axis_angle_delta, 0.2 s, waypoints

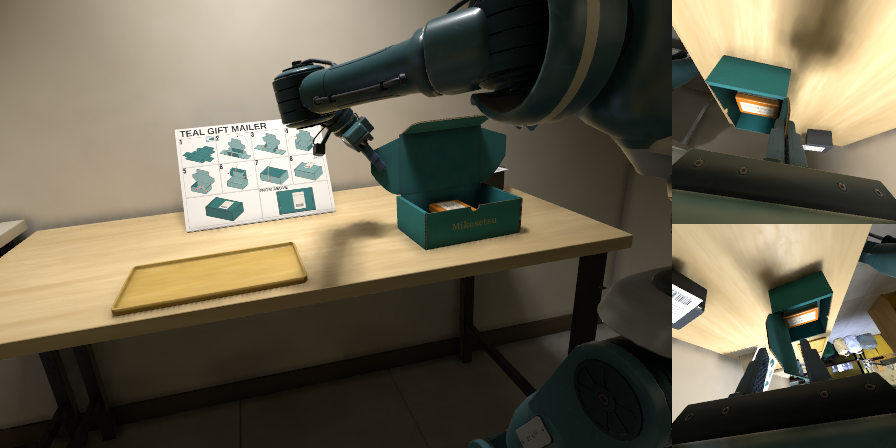R 564 -151 228, 1 68 -73, -100 5 4, 44. L 576 223 168, 0 -61 -79, 100 1 0, 2. Base. Camera -390 519 380, 93 -17 -33, -21 -97 -8

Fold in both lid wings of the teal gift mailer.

right position: 1.2 1.0 -0.4; rotation: -0.80 -0.25 0.54 5.1
left position: 0.0 0.0 0.0; rotation: 0.40 0.91 0.10 0.1; gripper: 0.0
base: 0.0 0.0 0.0
